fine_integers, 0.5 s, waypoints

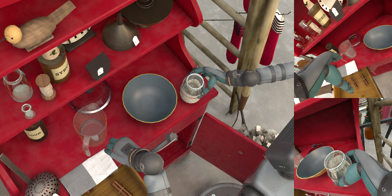R 493 -112 86, 25 75 -62, 95 -32 0, 73, tips 14 3 125, 21 91 126, 4 91 126, -12 89 122, -27 89 109. L 433 304 252, 0 0 -100, -100 0 0, 96, tips 15 12 123, 21 -106 124, 4 -106 125, -13 -107 122, -28 -104 102. Camera 156 559 1446, 29 -33 -90, -71 -70 3
49302,-11236,8630,-19826,-14246,-9577,7330,1354,259,12520,2058,9118,12603,359,9061,12562,-1243,8905,12174,-2714,8867,10936,43287,30416,25243,22209,-22180,-17,9600,1501,1196,12309,2112,-10563,12425,401,-10617,12531,-1257,-10691,12154,-2816,-10435,10223

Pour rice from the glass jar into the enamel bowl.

48416,-9076,17275,-20325,-12245,-9016,5853,1408,4053,12117,2052,6838,12500,457,7621,12352,-1161,7999,12172,-2733,9011,10932,43243,30382,25318,22219,-22191,4,9600,1501,1196,12309,2112,-10563,12425,401,-10616,12531,-1257,-10692,12153,-2816,-10435,10224
